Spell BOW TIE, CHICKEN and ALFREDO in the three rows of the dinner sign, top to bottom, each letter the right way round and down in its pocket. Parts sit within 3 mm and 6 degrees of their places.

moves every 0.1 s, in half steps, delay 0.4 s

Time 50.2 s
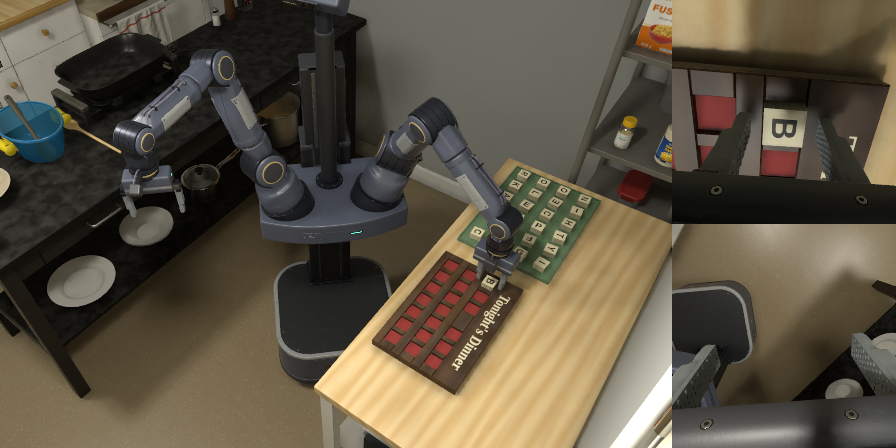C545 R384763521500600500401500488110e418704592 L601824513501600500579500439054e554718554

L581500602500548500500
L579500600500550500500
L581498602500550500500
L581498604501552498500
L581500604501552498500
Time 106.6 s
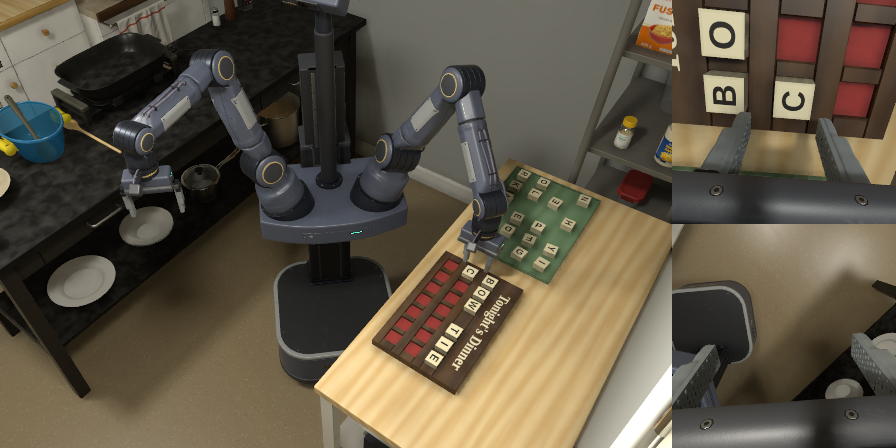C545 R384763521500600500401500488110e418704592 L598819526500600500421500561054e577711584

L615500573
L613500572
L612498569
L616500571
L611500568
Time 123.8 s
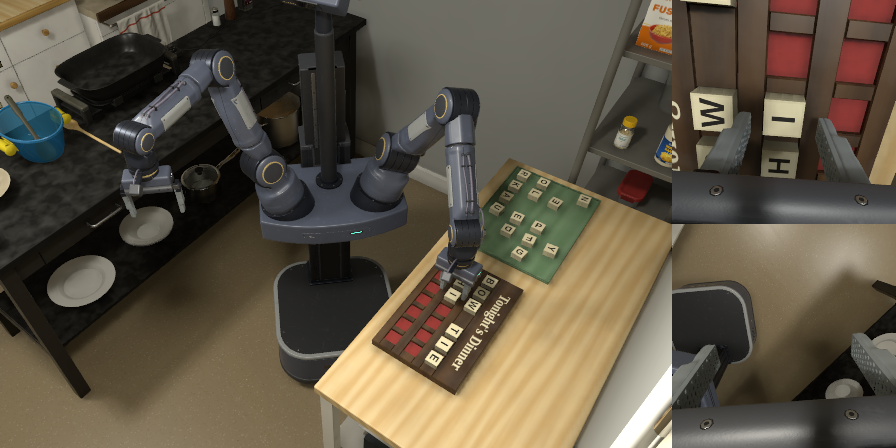C545 R384763521500600500401500488110e418704592 L574823503500600500420500561054e571717564

L554500622500496500500
L551500619502496501500
L547500614503496499500
L542508603501496498500
L534518582
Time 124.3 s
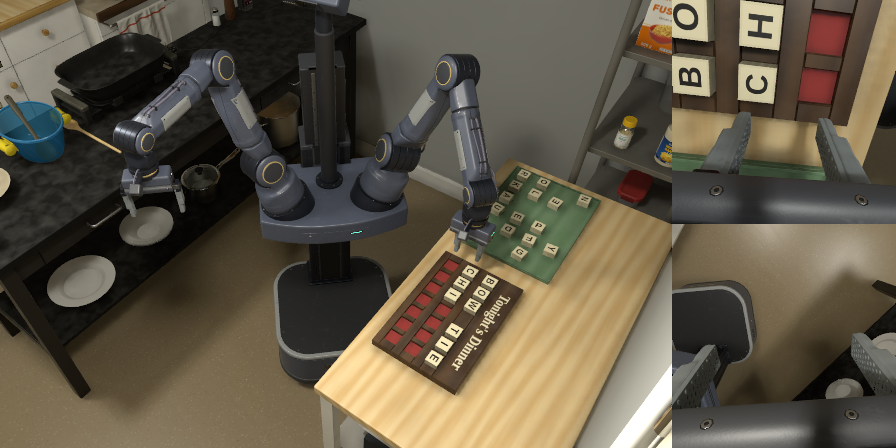C545 R384763521500600500401500488110e418704592 L588818533500600499419501558054e574708589

L522524551
L514524527
L505514510502498501500
hold
hold
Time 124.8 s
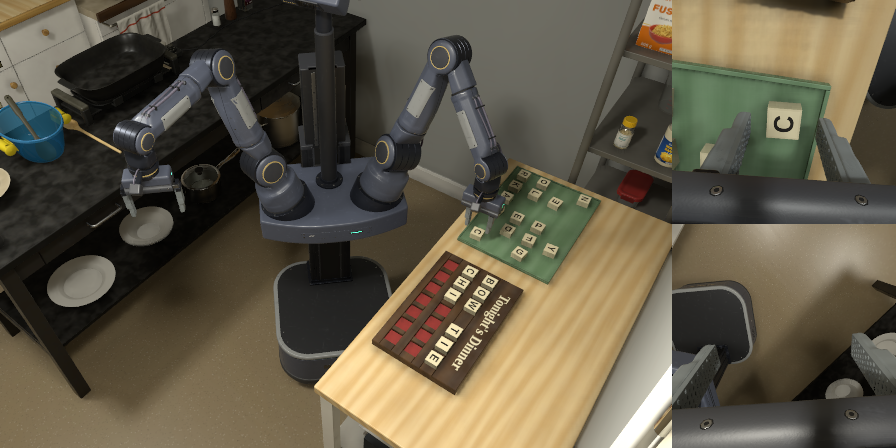C545 R384763521500600500401500488110e418704592 L600821560500600499417501556054e571706606

hold
L500518500
L502536501
L502536501
L502522501
L499510502
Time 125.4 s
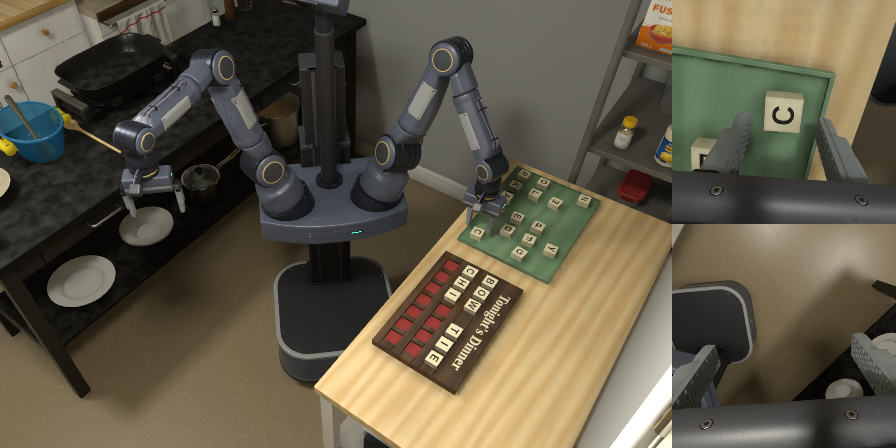C545 R384763521500600500401500488110e418704592 L601823562500600500416500555054e572706604

L499502502
hold
hold
L499498502498500499470
hold
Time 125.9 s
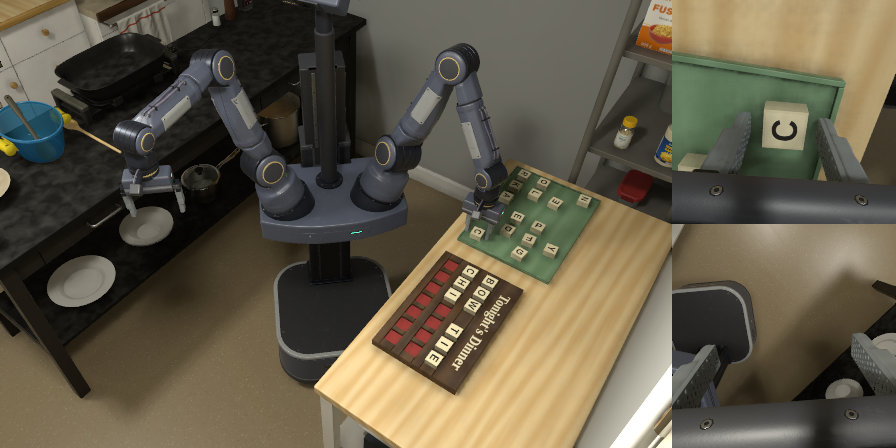C545 R384763521500600500401500488110e418704592 L601830561500600500416500555054e575708598

hold
hold
hold
hold
L502488501
L500468500
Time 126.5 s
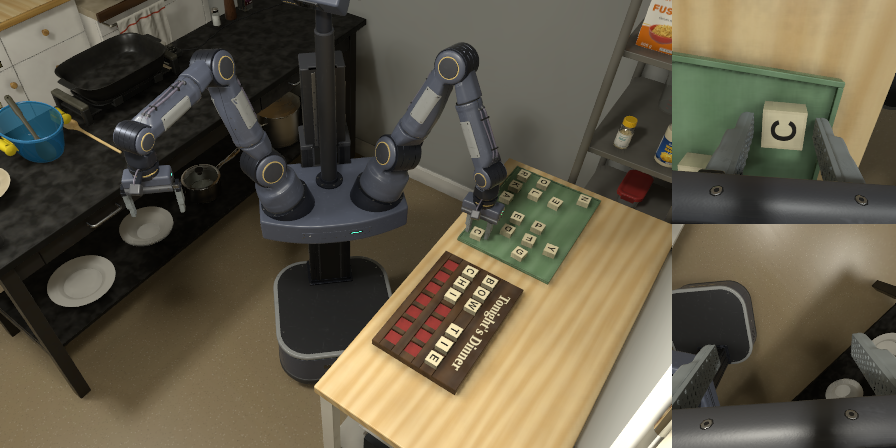C545 R384763521500600500401500488110e418704592 L601830561500600499417500555035e575707598

L490448482
L476436452500502500500
L462446420
L449472396502502501500
L443492383500504500500
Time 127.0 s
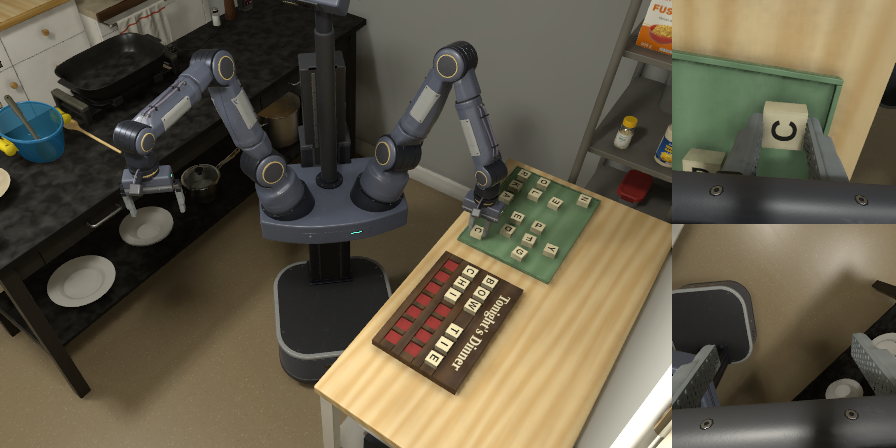C545 R384763521500600500401500488110e418704592 L601827561500600500416500555033e574707601

L441500379500504500500
L441500379499504502500
L441500379497504501500
L441500379497504501500
L442500384
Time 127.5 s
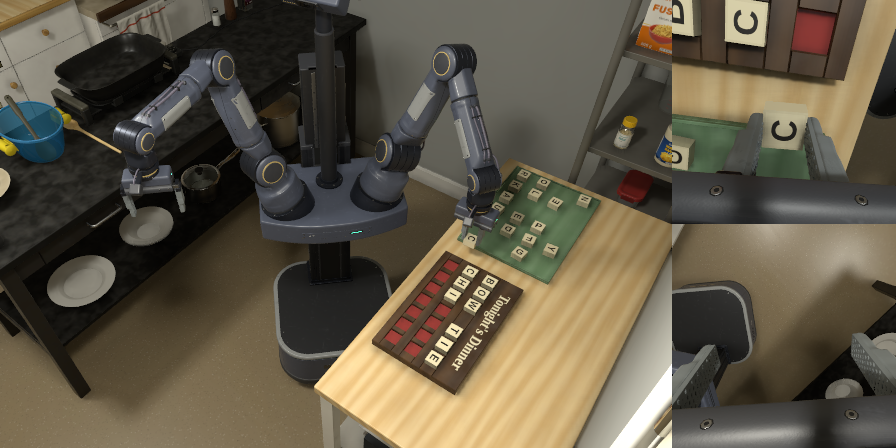C545 R384763521500600500401500488110e418704592 L588817536501600500418500557033e574708591

L449506396500502500500
L458516415498504499500
L471524440
L483526466
L494520487
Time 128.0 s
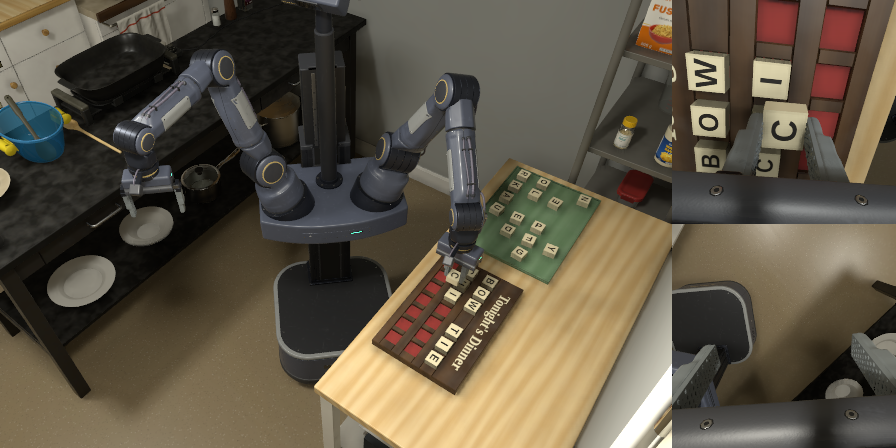C545 R384763521500600500401500488110e418704592 L572817503500600501419500559033e570715565

hold
L502500501
hold
hold
L501510503
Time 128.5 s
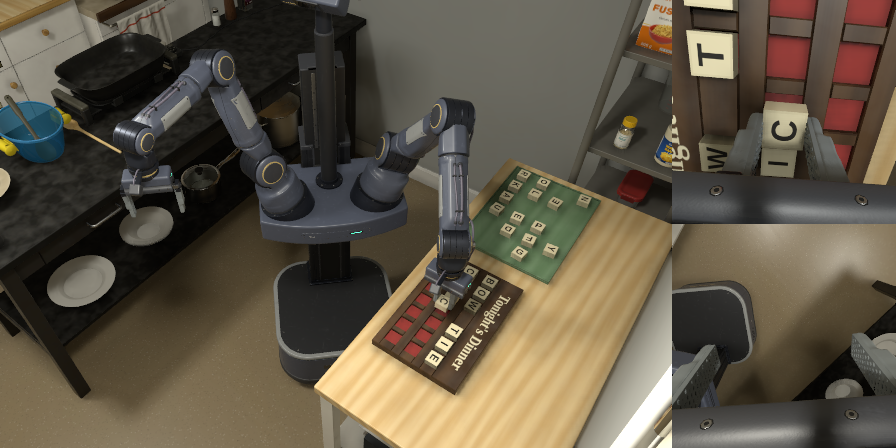C545 R384763521500600500401500488110e418704592 L566823491501600500421500561033e568720556

L502520504
L503524502
L502520501
L501510503
L501502503e493500496
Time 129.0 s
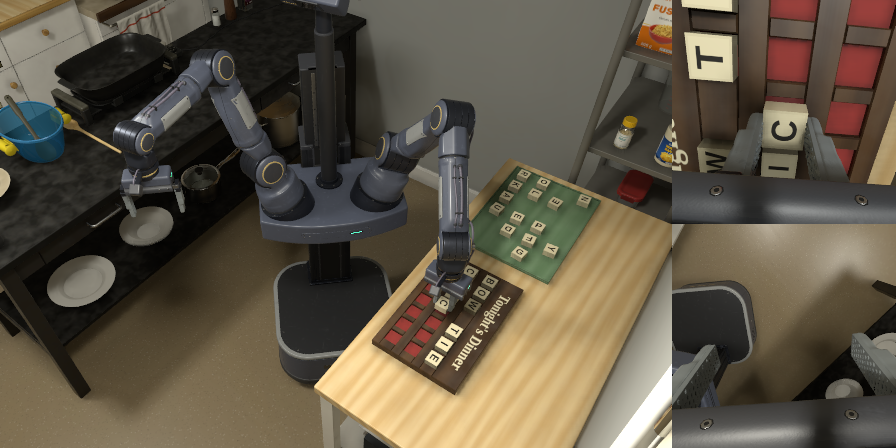C545 R384763521500600500401500488110e418704592 L566824491501600500420501561033e568721556

hold
hold
L501500503500500500521
hold
hold
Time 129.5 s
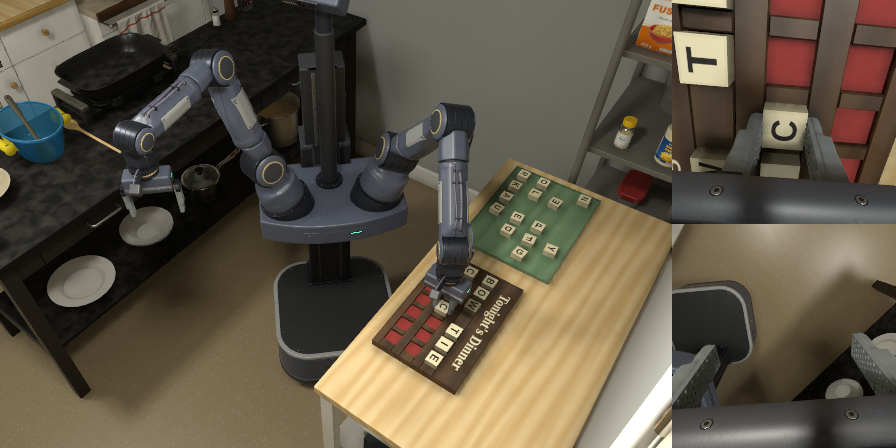C545 R384763521500600500401500488110e418704592 L566828491501600500420501561033e568722554

hold
hold
hold
L500498500
hold
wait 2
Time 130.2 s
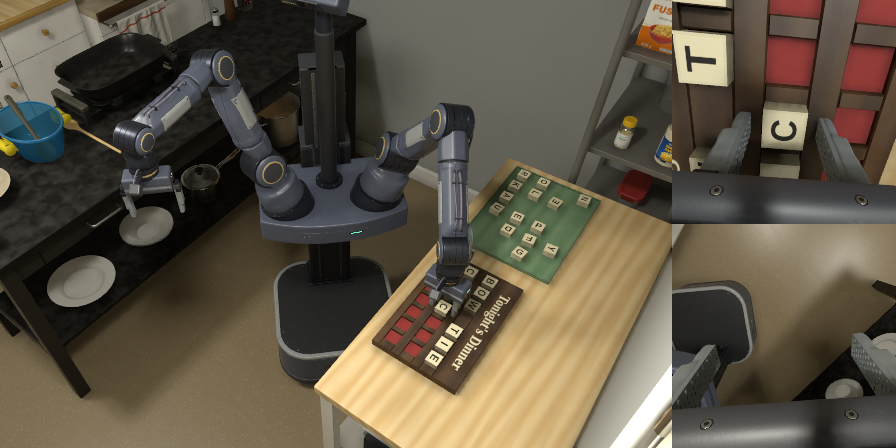C545 R384763521500600500401500488110e418704592 L566828491501600500420501560054e568722554

L501478506
L506458513
L527452545
L548458582
L563476604
L569490617
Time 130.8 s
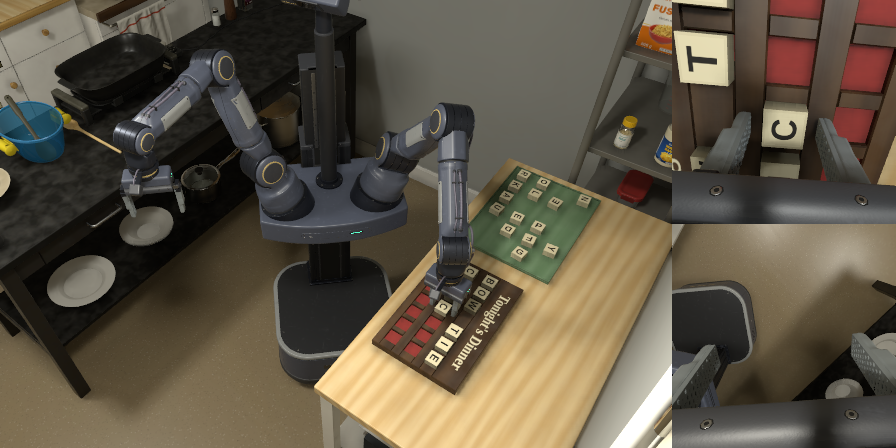C545 R384763521500600500401500488110e418704592 L566826492501600500420501561054e568721555

L570498619502500501500
L570500619
L570500619
L569498617
L569498620
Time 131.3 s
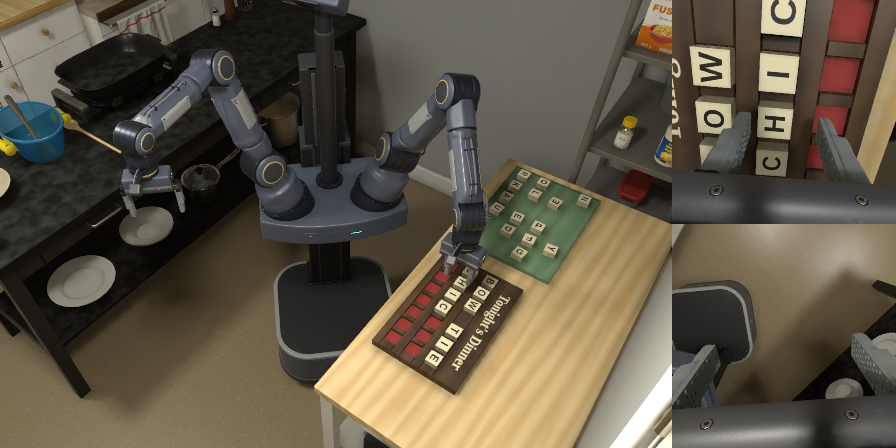C545 R384763521500600500401500488110e418704592 L579818513501600499420501561054e573712575

L567500619
L569500617
L569498617
L570498619
L572500620
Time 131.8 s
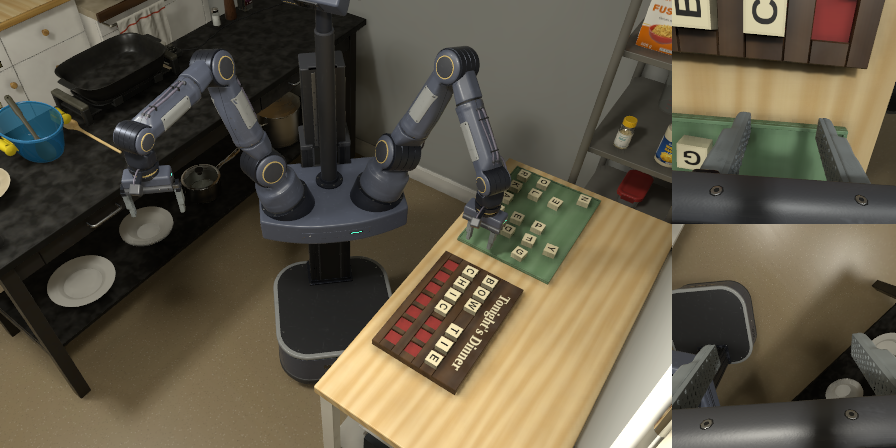C545 R384763521500600500401500488110e418704592 L599818545500600500420500561054e574707598

L570500616
L572498620501498498500
L569498617
L562502609
L557510598
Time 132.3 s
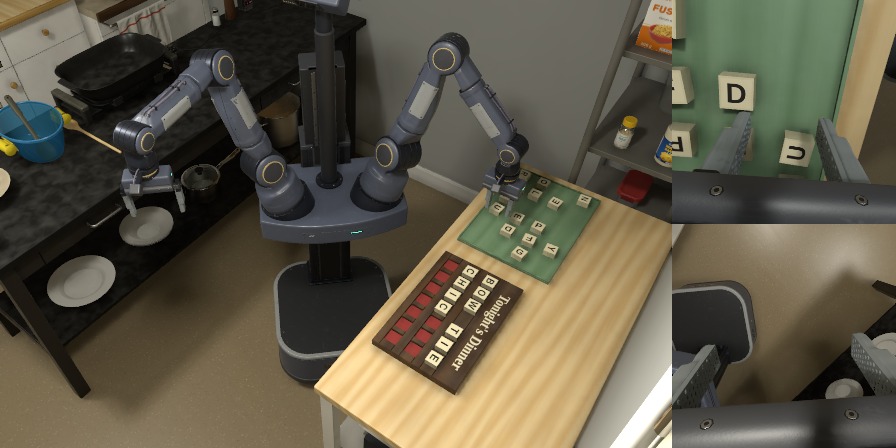C545 R384763521500600500401500488110e418704592 L618818576500600500420500561054e571706607

L546518578
L530524551
L516524527
L505514510
hold
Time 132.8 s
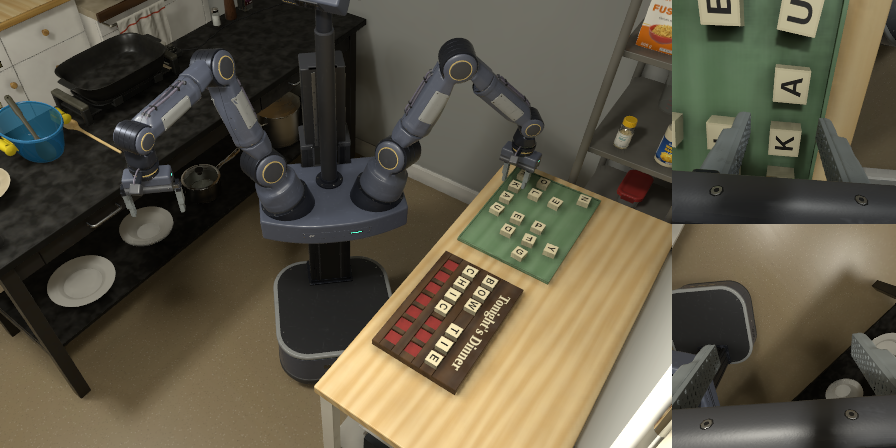C545 R384763521500600500401500488110e418704592 L636819606500600500420500560054e578708601

hold
hold
hold
hold
L498500499
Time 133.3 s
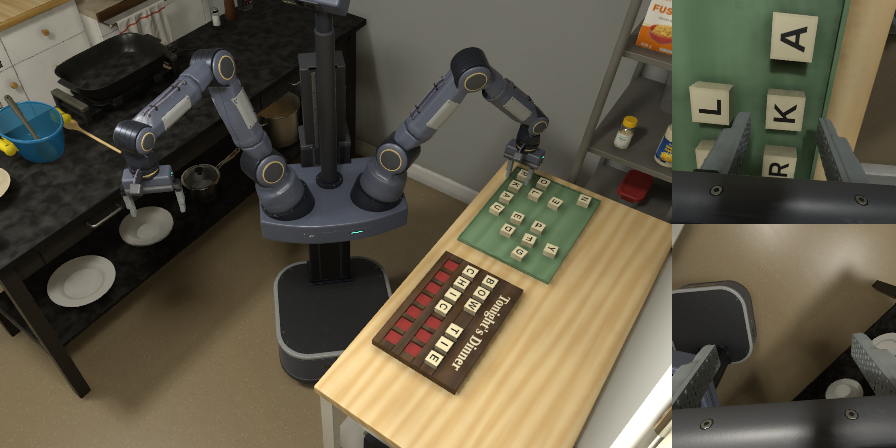C545 R384763521500600500401500488110e418704592 L641823613500600500420500560054e585712598

hold
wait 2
L498518499
L498534499
L497534501
L499522502
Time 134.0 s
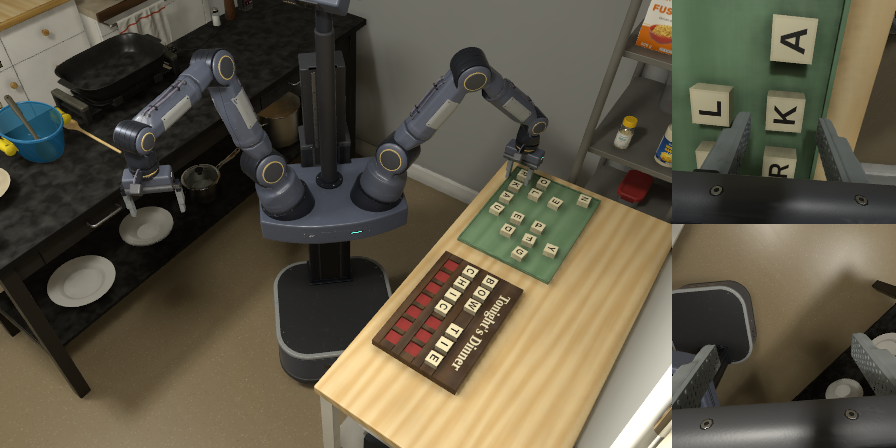C545 R384763521500600500401500488110e418704592 L640824613500600500420500560054e585712598

L499510502
hold
hold
L500500500500500500470
hold
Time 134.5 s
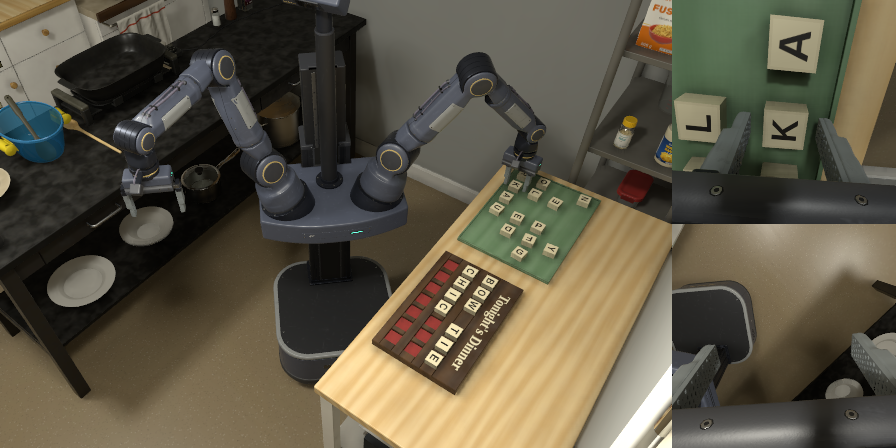C545 R384763521500600500401500488110e418704592 L640830613500600500420500560054e589715596

hold
L499498502
hold
hold
hold
hold
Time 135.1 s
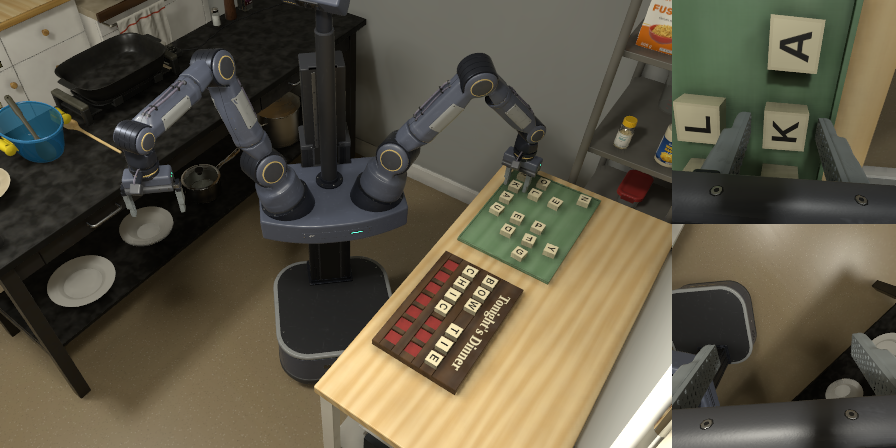C545 R384763521500600500401500488110e418704592 L640831613500600500420500560046e589715596

L499496502
L497478501
L494456494
L481438467
L461436434
L443458406
L432484390
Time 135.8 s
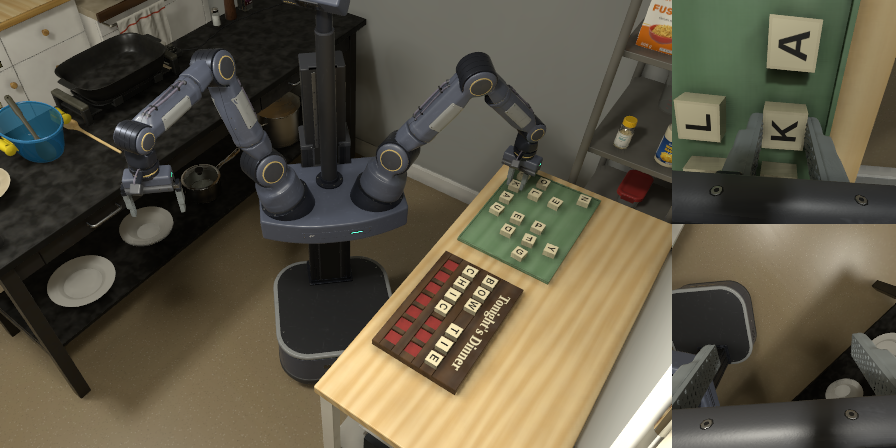C545 R384763521500600500401500488110e418704592 L640829613500600500420500560033e588714597

L429498383
L430500384499500502500
L427498382
L427498382
L427500382
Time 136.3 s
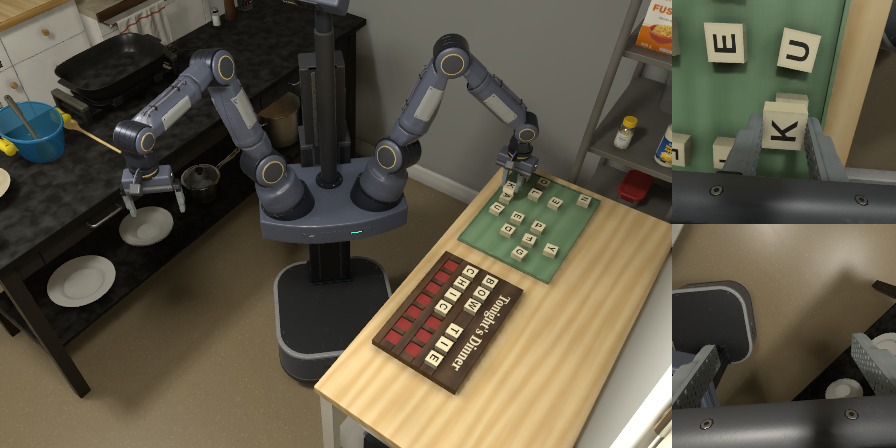C545 R384763521500600500401500488110e418704592 L626817591501600501420500560033e570705608

L429502383
L430500384499500502500
L429498383
L428500385
L429500383
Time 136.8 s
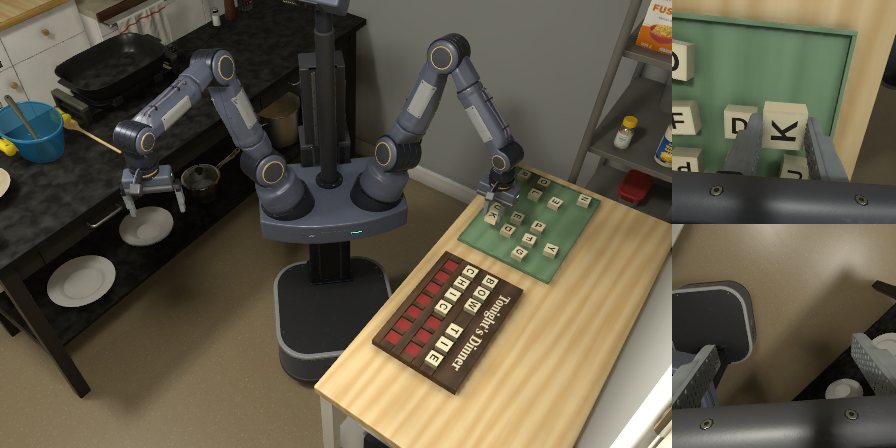C545 R384763521500600500401500488110e418704592 L607817559501600501420500560033e572706604

L430500384
L429500383
L429500386
L431498387
L431498387
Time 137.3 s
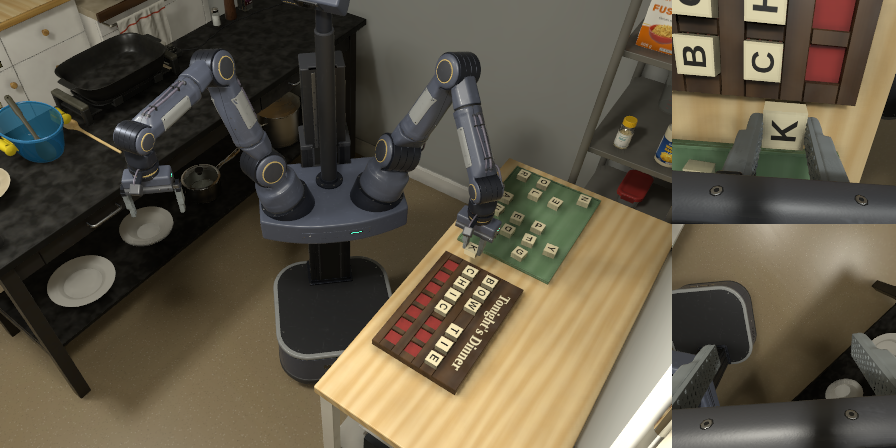C545 R384763521500600500401500488110e418704592 L589817530500600501420500560033e575709589

L433502391
L442512408
L454520427
L472524454497502501500
L488524478
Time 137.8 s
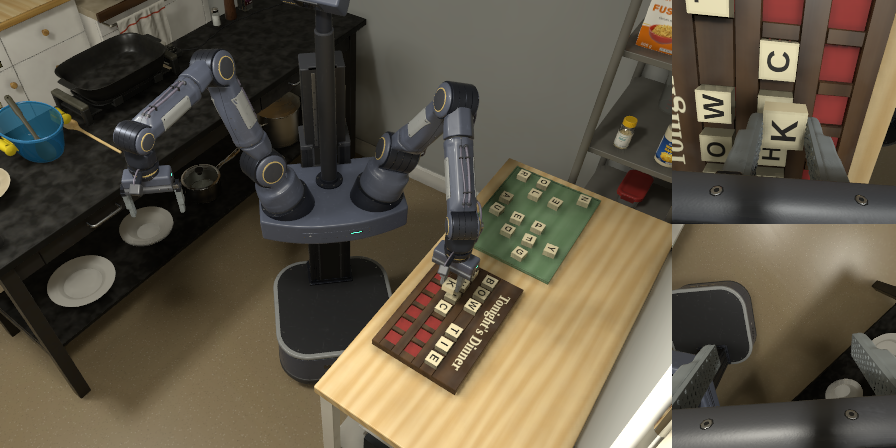C545 R384763521500600500401500488110e418704592 L569817499500600501420500560033e570716564

L499514494
hold
L501500503
hold
hold
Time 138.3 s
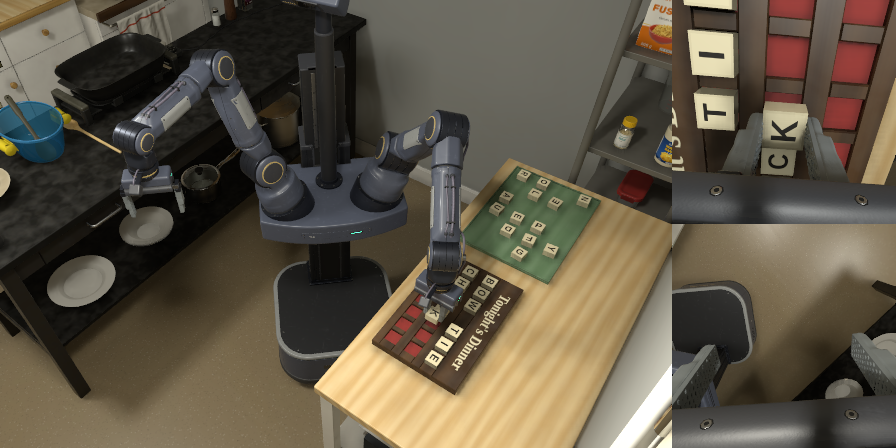C545 R384764521500600500401500488110e418704592 L558822481500600500421500561033e564725549

hold
L502498504
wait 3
L502510501
L503522502
L502526504
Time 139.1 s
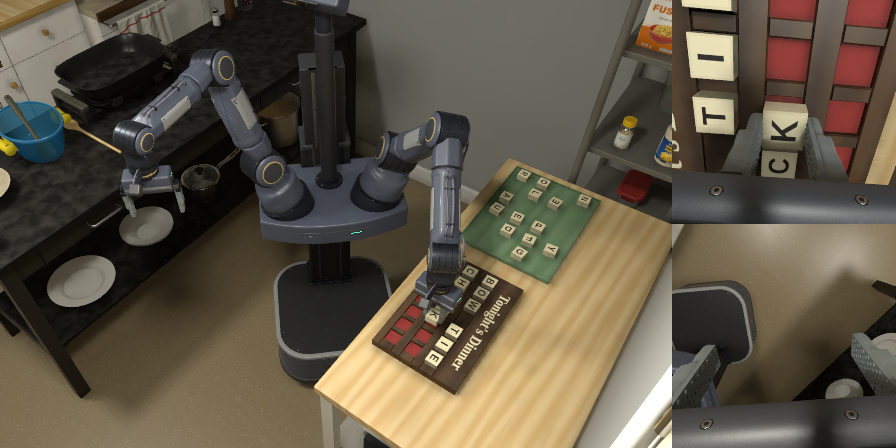C545 R384763521500600500401500488110e418704592 L558823481500600500421500561033e565725549

L501520503
L499510502
hold
hold
L502498501
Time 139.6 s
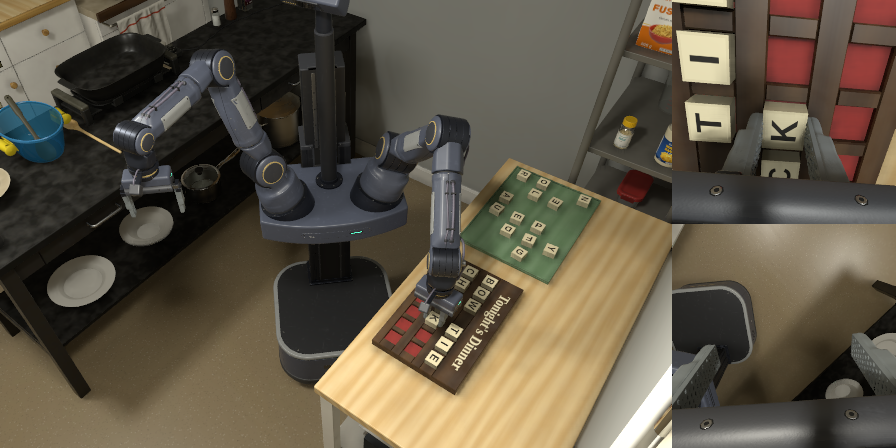C545 R384763521500600500401500488110e418704592 L559827481500600500421500561033e565726547

hold
hold
hold
L499500502500500500521
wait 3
L501498503
hold
hold
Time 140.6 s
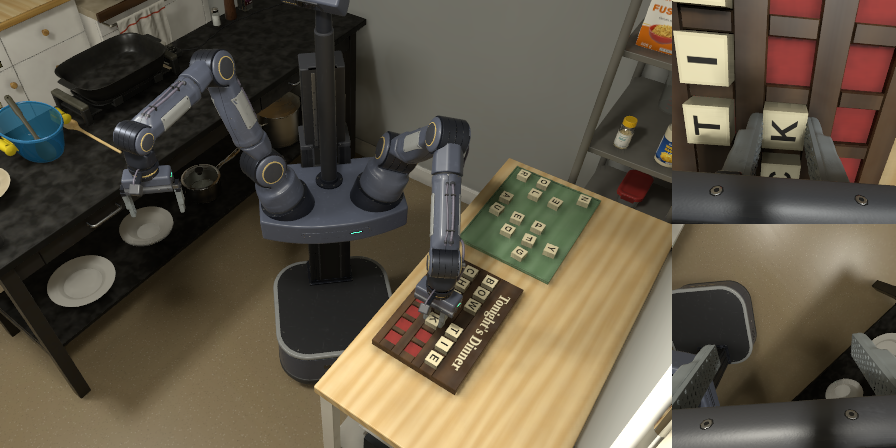C545 R384763521500600500401500488110e418704592 L559828481500600500421500561033e565727547

hold
L501480503
L508462510
L530454539
L555458571
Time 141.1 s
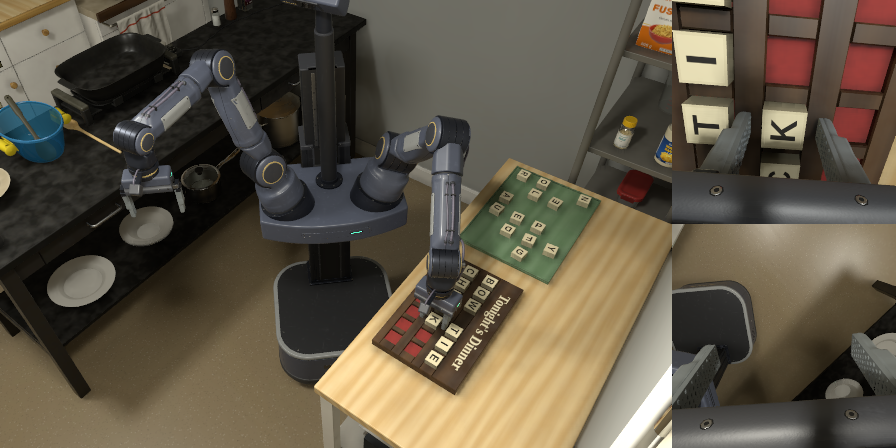C545 R384763521500600500401500488110e418704592 L559828482500600500421500561054e565727547

L570472592500498500500
L576490601
L580498606500498500500
L582500607500498500500
L580500606
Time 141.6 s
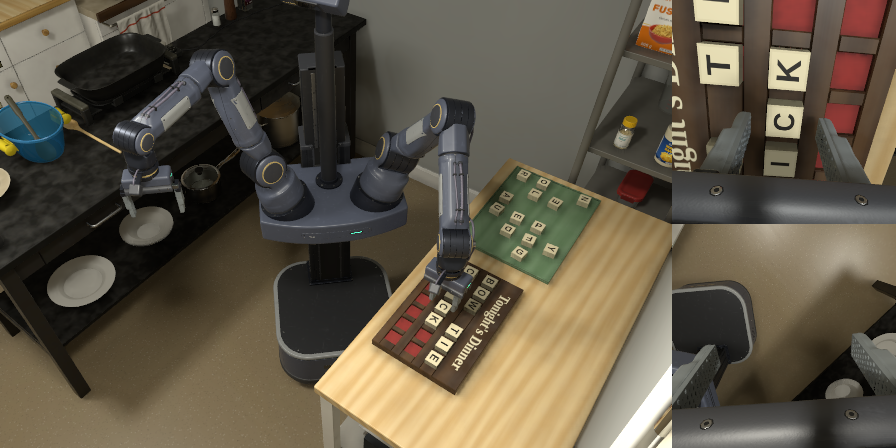C545 R384763521500600500401500488110e418704592 L567819492500600500421500561054e568720557

L580498606503498499500
L579498605503496499500
L582498607
L580498606500498500500
L580500606500498500500
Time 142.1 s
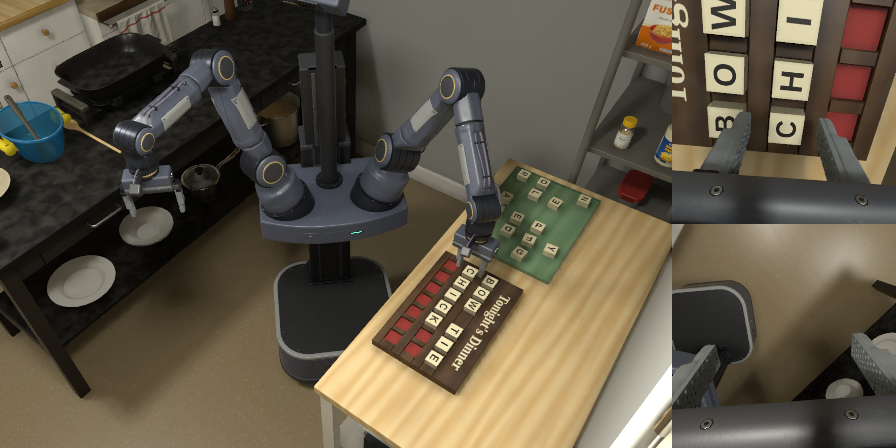C545 R384763521500600500401500488110e418704592 L589818520500600499420500559054e576712578

L578500602
L579498605501498498500
L579498605
L572502596500498500500
L563510584
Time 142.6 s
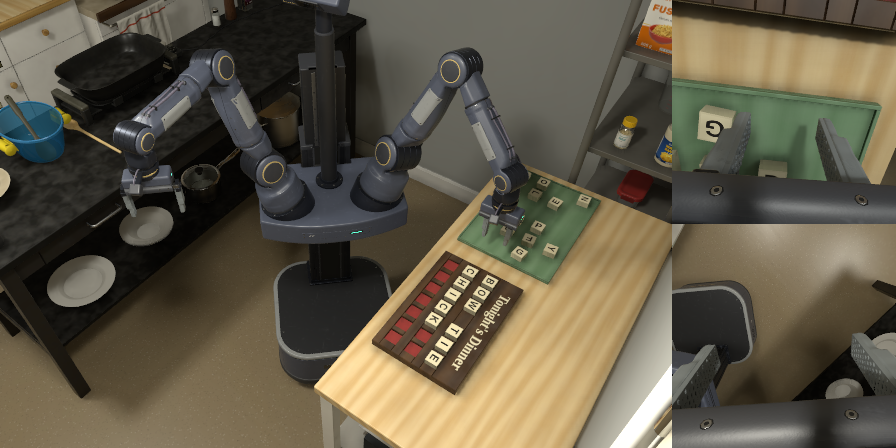C545 R384763521500600500401500488110e418704592 L611818547500600500418500558054e577709595

L553518570501498498500
L534522544
L516522524
L506514509
hold
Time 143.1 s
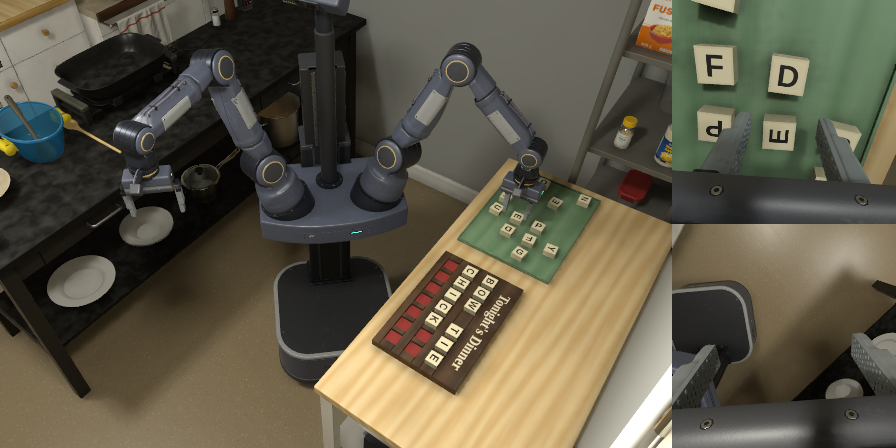C545 R384763521500600500401500488110e418704592 L630820572500600500417500556054e578709599

hold
L499498502
hold
hold
L499516502
L499534502
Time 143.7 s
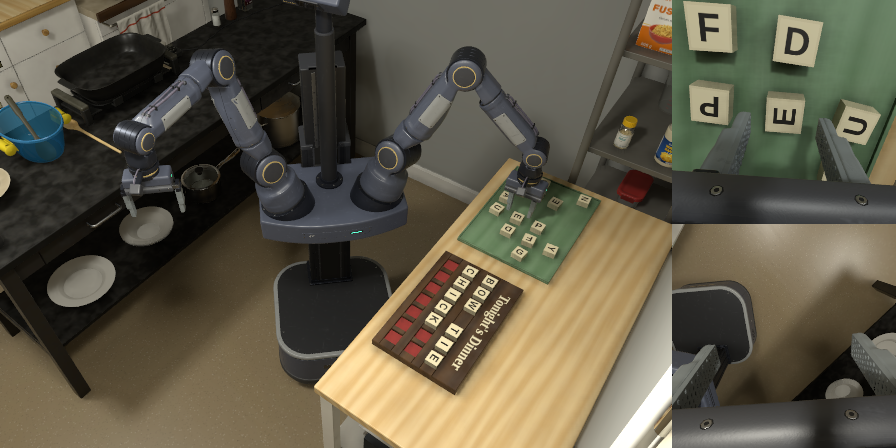C545 R384763521500600500401500488110e418704592 L634824577500600500417500556054e582711597

L499534502
L499524502
hold
L499502502
hold
hold
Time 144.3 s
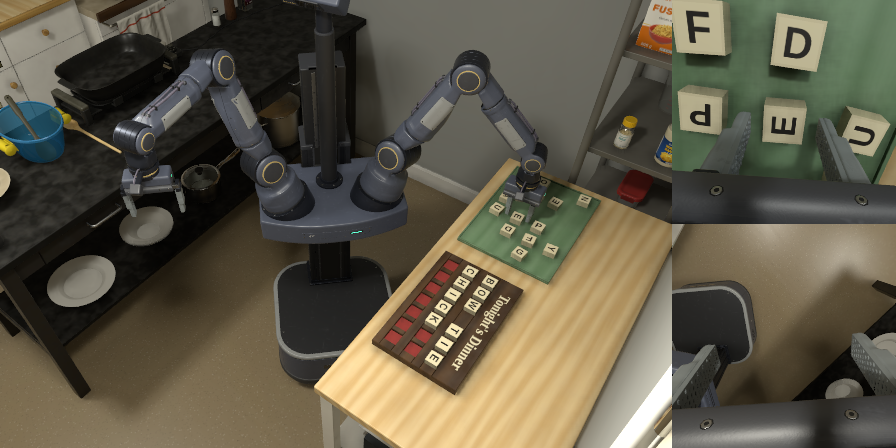C545 R384763521500600500401500488110e418704592 L634830577500600500417500556054e585713594

L500498500500498500470
hold
hold
L499500502
hold
hold
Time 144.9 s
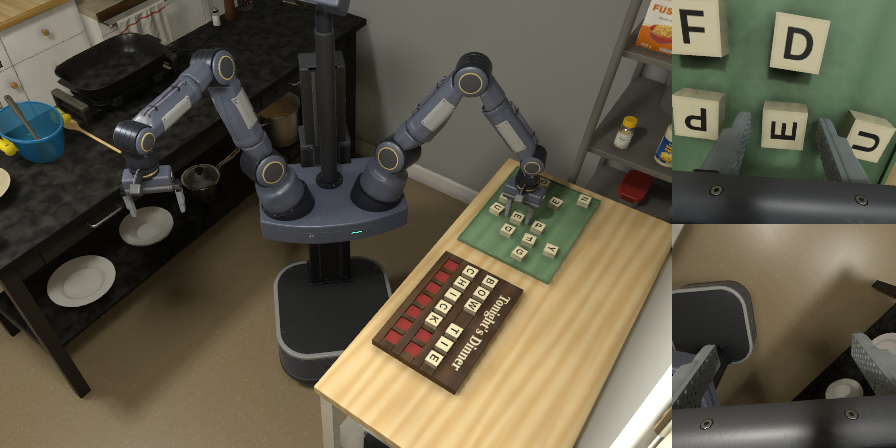C545 R384763521500600500401500488110e418704592 L634830577500600500417500555054e585713594

L499488502
L499468502
L488448485500502500500
L467434458
L444442430
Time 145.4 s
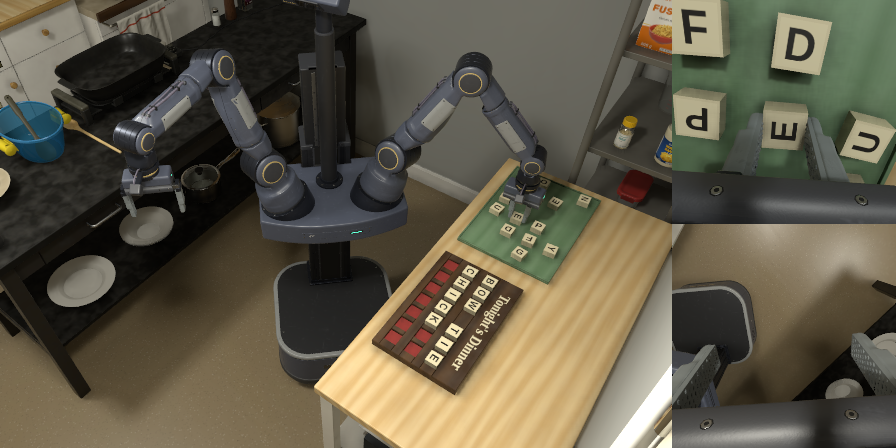C545 R384763521500600500401500488110e418704592 L634830577500600500416500555033e585713594

L429470409
L422492398499502502500
L419500396
L419500396499502502500
L417500395
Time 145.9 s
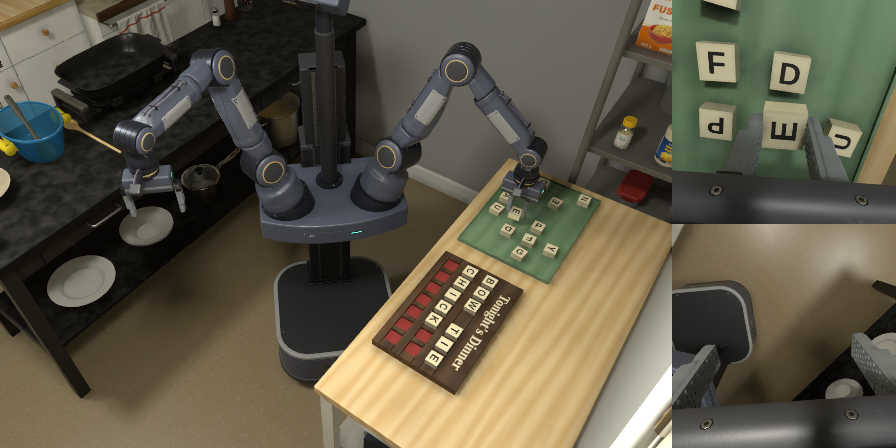C545 R384763521500600500401500488110e418704592 L628818569501600500417500556033e577708600

L417500395500502500500
L420500397
L419500396499502502500
L420498397
L420498397497502501500
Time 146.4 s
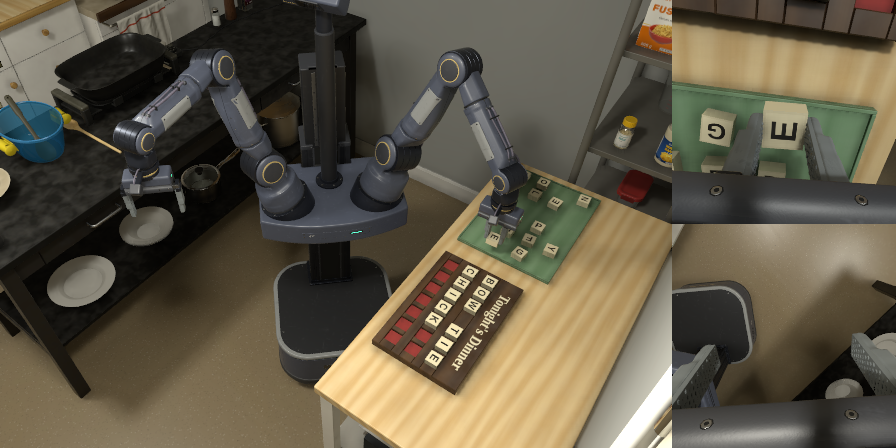C545 R384763521500600500401500488110e418704592 L605817540500600500418500557033e577709593

L419500398
L421500400500502500500
L420498397500504500500
L420498397
L425500404
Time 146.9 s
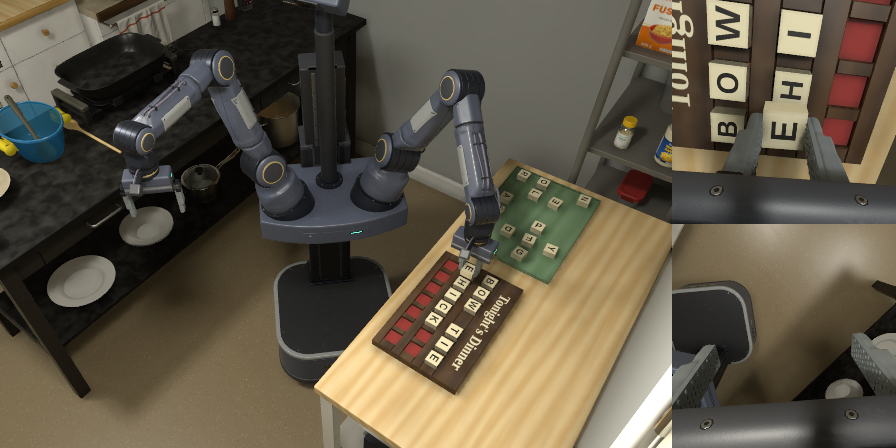C545 R384763521500600500401500488110e418704592 L581817509500600500419500558033e574714571

L431506413497502501500
L440516423
L458524446
L477526472
L492520490
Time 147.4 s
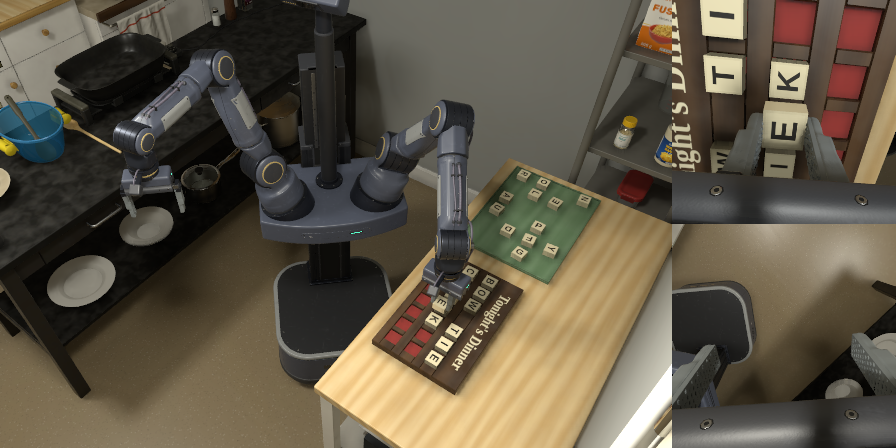C545 R384763521500600500401500488110e418704592 L561817484500600501420500560033e567722553

hold
hold
hold
L503510502
L503520502
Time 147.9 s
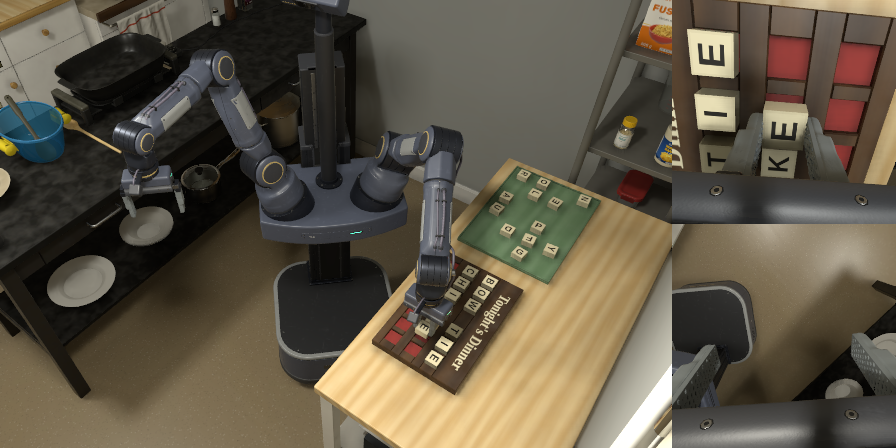C545 R384763521500600500401500488110e418704592 L551823471500600500420500560033e560731542

L502524504
L501520503
hold
L502502501
hold
